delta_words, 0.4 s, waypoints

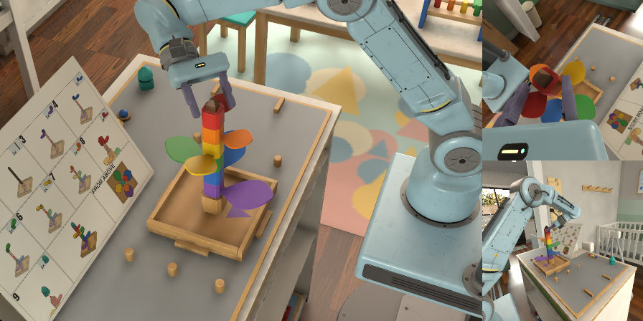R -65 758 875, 35 51 -78, -92 2 -40, 55. Base. Camera 1036, 1 71 70, 100 -1 0

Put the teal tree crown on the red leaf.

R left 13 up 20 away 43 tipaway 0 close 6 B500500500
